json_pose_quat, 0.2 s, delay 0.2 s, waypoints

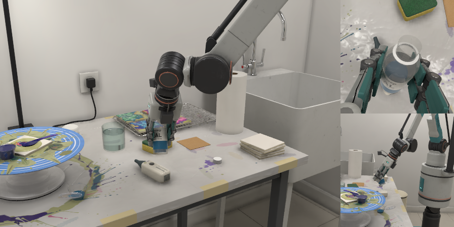R 544 398 123, 46 -13 -88, -35 -94 -4, 40. Camera -336 911 534, 80 -50 -32, -53 -85 0
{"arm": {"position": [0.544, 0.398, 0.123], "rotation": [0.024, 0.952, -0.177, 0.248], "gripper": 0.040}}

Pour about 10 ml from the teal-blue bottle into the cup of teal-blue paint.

{"arm": {"position": [0.514, 0.505, 0.111], "rotation": [-0.092, 0.991, -0.047, 0.084], "gripper": 0.038}}
